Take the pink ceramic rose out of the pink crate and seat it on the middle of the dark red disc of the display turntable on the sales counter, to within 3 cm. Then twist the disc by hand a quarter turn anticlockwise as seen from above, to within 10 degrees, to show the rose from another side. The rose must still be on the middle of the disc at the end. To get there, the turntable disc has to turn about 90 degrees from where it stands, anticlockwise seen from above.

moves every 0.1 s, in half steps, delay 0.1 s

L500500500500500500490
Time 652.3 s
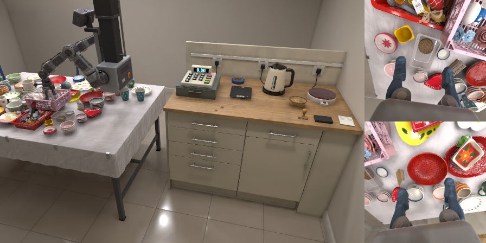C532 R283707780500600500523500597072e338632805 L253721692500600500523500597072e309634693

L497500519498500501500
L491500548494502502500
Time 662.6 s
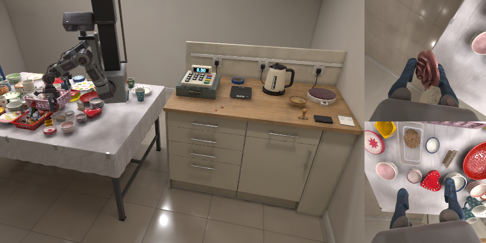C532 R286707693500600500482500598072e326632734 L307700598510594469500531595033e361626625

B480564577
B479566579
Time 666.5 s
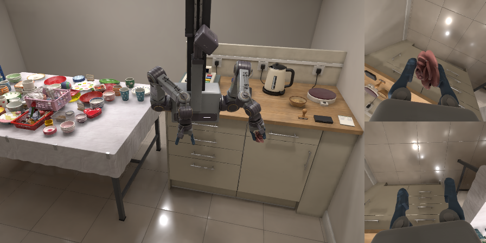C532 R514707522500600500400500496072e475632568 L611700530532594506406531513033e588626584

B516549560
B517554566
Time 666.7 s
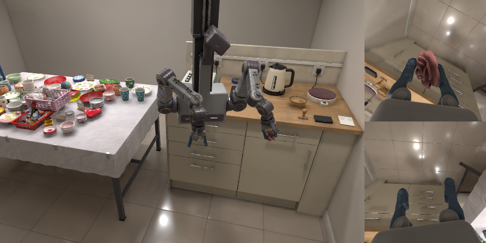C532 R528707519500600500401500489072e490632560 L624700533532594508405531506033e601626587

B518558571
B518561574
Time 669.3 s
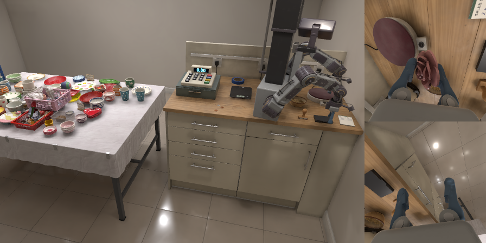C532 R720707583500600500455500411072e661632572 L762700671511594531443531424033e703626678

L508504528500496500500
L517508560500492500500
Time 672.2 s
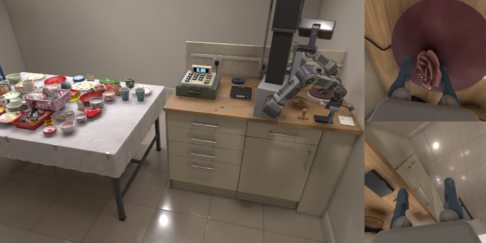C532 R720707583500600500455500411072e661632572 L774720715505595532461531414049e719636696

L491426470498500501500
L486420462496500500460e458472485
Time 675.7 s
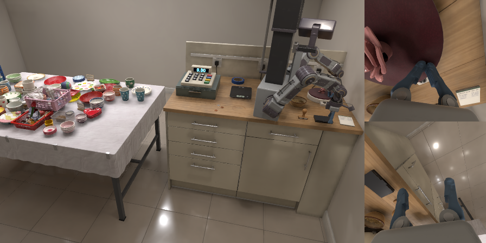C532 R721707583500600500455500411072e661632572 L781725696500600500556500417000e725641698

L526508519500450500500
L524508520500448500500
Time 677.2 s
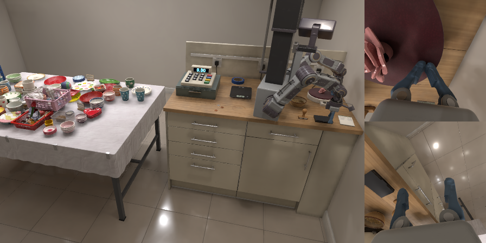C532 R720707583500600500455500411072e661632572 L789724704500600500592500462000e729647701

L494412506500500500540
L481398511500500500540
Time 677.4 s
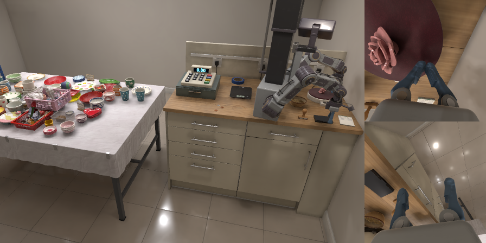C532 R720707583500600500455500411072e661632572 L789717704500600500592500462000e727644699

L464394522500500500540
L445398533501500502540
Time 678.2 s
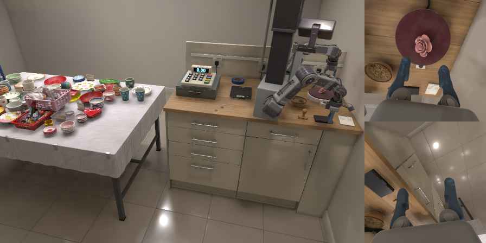C532 R720707583500600500455500411072e661632572 L775693713500600500592500461065e712632699

hold
hold
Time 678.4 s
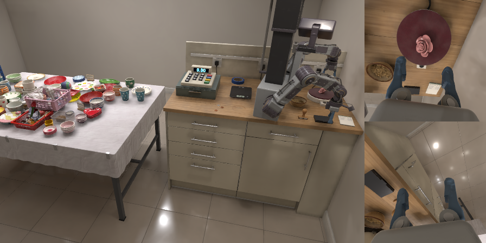C532 R720707583500600500455500411072e661632572 L774692713500600500592500461072e711632699

hold
hold
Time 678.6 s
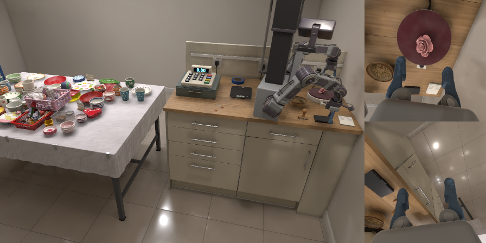C532 R720707583500600500455500411072e661632572 L774692713500600500592500461072e712632699

hold
hold
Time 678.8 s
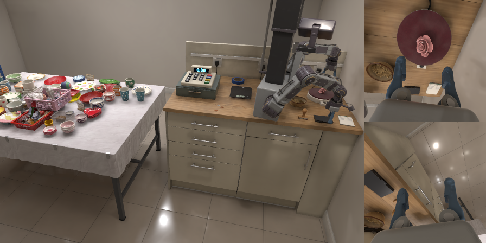C532 R720707583500600500455500411072e661632572 L774692713500600500592500461072e712632699

hold
hold
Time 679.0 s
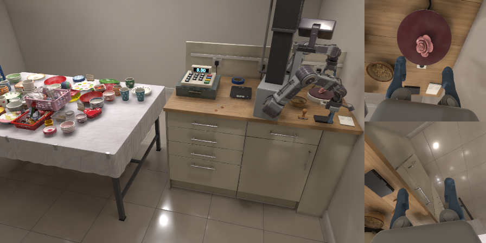C532 R720707583500600500455500411072e661632572 L774692713500600500592500461072e712632699

hold
hold
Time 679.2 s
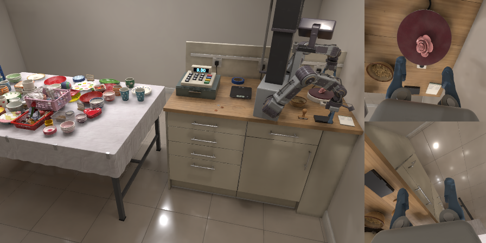C532 R720707583500600500455500411072e661632572 L774692713500600500592500461072e712632699

done
